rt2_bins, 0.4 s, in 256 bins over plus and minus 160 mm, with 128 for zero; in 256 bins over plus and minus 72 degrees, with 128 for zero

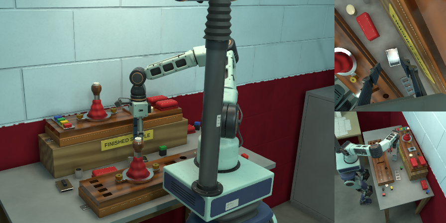R 487 25 120, -2 1 -100, 95 -32 -2, 66. Base. Camera -784 778 751, 77 -55 -32, -57 -82 3

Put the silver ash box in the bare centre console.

0 135 124 94 127 128 128 133 128 128 128
